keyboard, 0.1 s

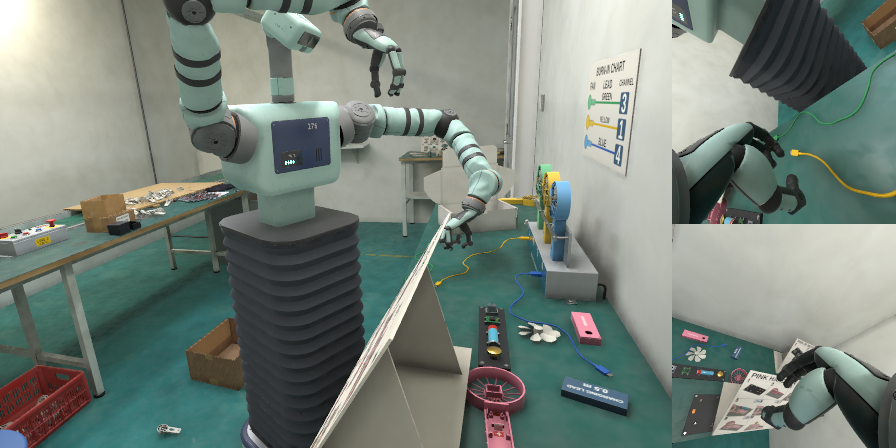R 96 -29 805, -1 100 0, 54 0 -84, 35, tips 12 15 104, 18 63 106, 4 63 105. L 314 403 1090, 5 98 -19, 97 0 25, 16, tips 14 -19 91, 14 -60 92, 5 -37 62. Base. Camera 485, -2 27 96, 100 7 0

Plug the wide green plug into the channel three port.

R> x1 L> a21 s16 i2 e5
